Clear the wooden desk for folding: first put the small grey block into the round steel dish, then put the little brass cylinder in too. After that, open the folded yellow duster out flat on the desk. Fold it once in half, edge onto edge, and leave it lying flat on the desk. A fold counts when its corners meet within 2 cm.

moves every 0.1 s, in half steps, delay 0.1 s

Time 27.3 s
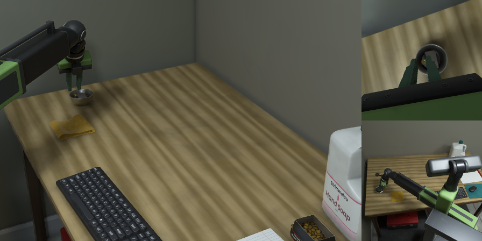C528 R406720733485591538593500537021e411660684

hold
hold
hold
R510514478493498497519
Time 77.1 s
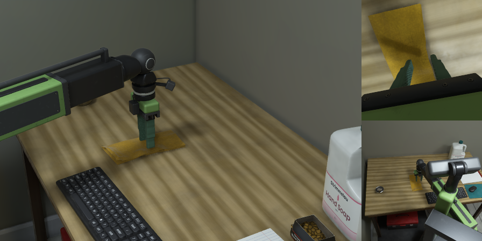C528 R474729648501600498544498410044e459664631

R502558499e480544503
R502548499e480534503
hold
hold
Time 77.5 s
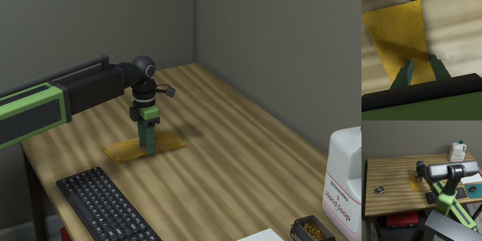C528 R474735648501600498544498410044e458670631

hold
hold
hold
hold
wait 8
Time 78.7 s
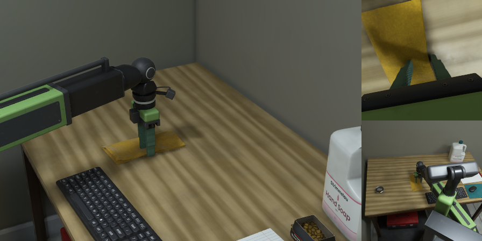C528 R474736648501600498544498410044e458670631

R501516502
hold
hold
hold
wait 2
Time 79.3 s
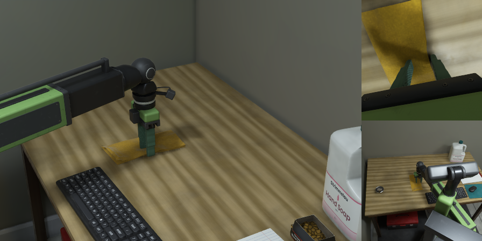C528 R474736648501600499544499410043e459671631

hold
R503514501
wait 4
R503512501
hold
hold
hold
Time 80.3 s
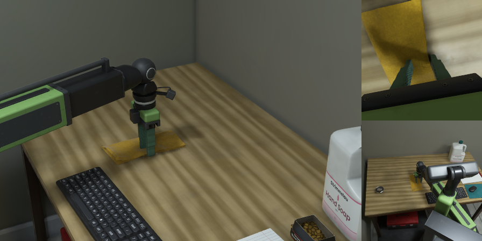C528 R474736648501600499544499410044e459671631

R499514503497500499494
R499514506497500499488
R498514508
R498512508497500499493
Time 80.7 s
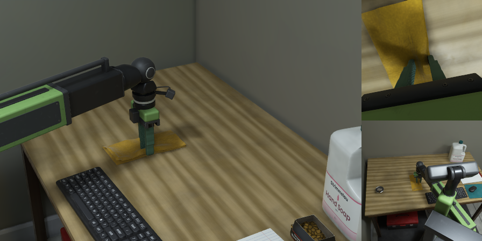C528 R474736648501600498544498410032e458671631

R496512509
R498512508
hold
R500514504
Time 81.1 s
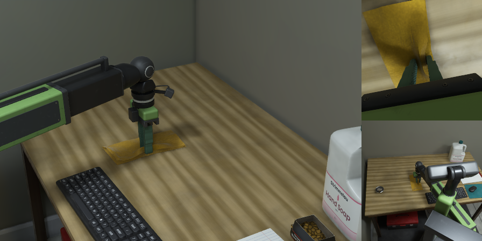C528 R473736650501600497544497410025e458670633

hold
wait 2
R499514503500500500495
R499514506500500500490
R498514508
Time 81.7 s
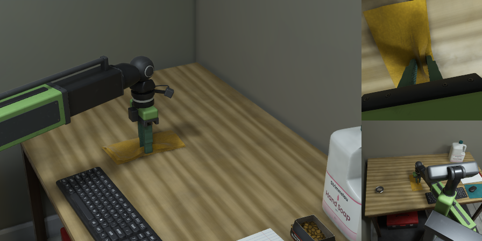C528 R473736650501600497544497410024e458671634

R498512508498500501497
R498514508498500501493
R499512506498500501494
hold
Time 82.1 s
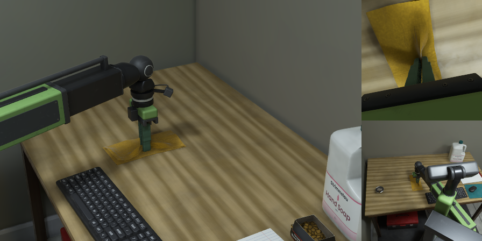C528 R473736651501600497544497410005e457670635

hold
hold
hold
hold
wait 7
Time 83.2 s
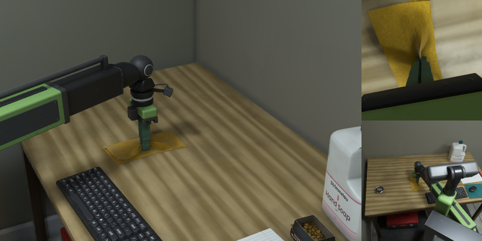C528 R472736651501600497544497410003e457670635

hold
hold
hold
hold
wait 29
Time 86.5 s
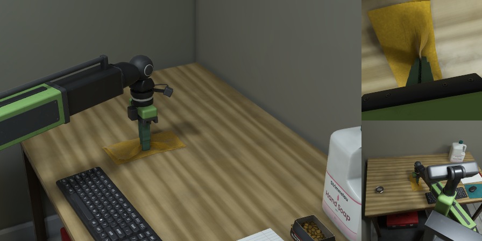C528 R472736651501600497544497410003e457670635

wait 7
R503504501e479490501
R503488501e479476501
R502472499e479458501
R502464499e478452502
R502470499e478458502
